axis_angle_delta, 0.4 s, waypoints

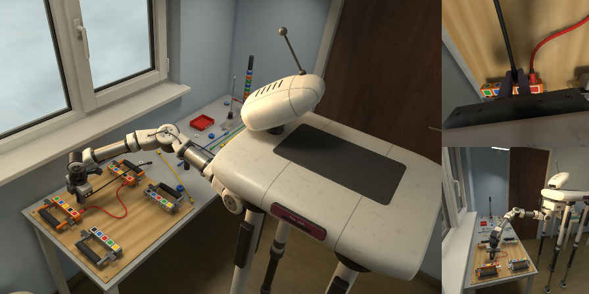R 869 230 77, 15 1 -99, -99 1 -15, 12. Base. Camera -152 743 1155, 44 -67 -60, -80 -60 7

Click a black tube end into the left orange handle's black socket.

position: 0.0 1.8 -2.6; gripper: 0.0
base: 0.0 0.0 0.0
